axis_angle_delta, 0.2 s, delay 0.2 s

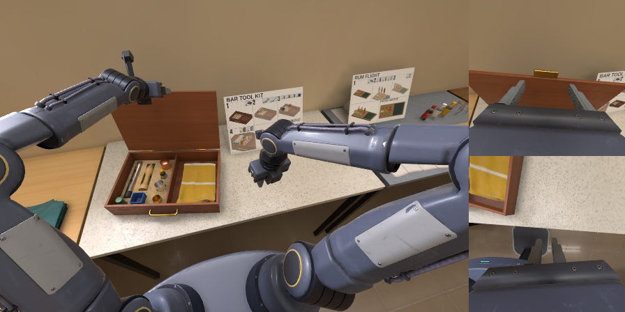R 339 -192 242, 8 1 -100, 16 -99 0, 19. L 714 117 400, 81 -18 -55, -21 -98 0, 89. Base. Head -14 50. Camera 47 -19 766, 62 -15 -77, -24 -97 0

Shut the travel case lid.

right position: -4.8 -9.8 4.2; rotation: -0.09 0.40 0.91 8.5
left position: 0.3 0.1 1.5; rotation: -0.23 -0.97 0.00 2.9
base: 0.0 0.0 0.0
head: 0.1 0.0
